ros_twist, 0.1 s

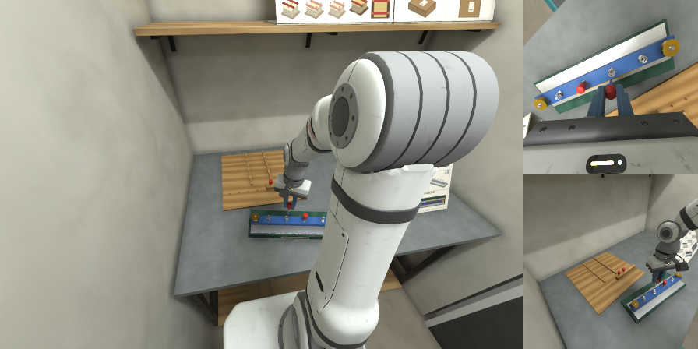R 421 -41 146, -1 0 -100, 52 86 0, 17. Base. Camera 6 136 692, 73 -13 -67, -17 -98 0

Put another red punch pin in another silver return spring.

twist: {linear: {x: -0.036, y: 0.028, z: -0.014}, angular: {x: 0.01, y: 0.09, z: 0.00}}
gripper: {position: 0.009}
cmd_vel: {linear: {x: 0.000, y: 0.000}, angular: {z: 0.00}}
